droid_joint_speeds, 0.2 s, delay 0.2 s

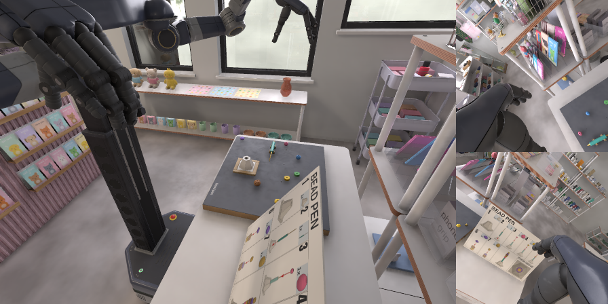R joints 93 97 -41 92 98 -101 6, 371 -449 475, -1 1 -100, 100 0 -1, 96, tips 15 -12 123, 21 106 124, 4 106 125, -13 107 122, -28 104 102. L joints 43 97 -54 85 69 -98 36, 561 214 438, 0 0 -100, -100 0 0, 96, tips 15 12 123, 21 -106 124, 4 -106 125, -13 -107 122, -28 -104 102. Torso joints 704. Base. Camera 602 -642 577, -26 78 -58, 96 29 -4

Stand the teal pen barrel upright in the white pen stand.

[-0.01, 0.00, -0.01, -0.01, -0.01, 0.00, -0.01, 0.00, 0.000, 0.000, 0.000, 0.000, 0.000, 0.000, 0.000, 0.000, 0.000, 0.000, 0.000, 0.000, 0.000, 0.000, 0.000, -0.02, 0.00, -0.01, -0.02, -0.01, 0.01, 0.00, 0.00, 0.000, 0.000, 0.000, 0.000, 0.000, 0.000, 0.000, 0.000, 0.000, 0.000, 0.040, 0.003, 0.000, 0.012, 0.005, 0.000, -0.001, 0.002, 0.00]
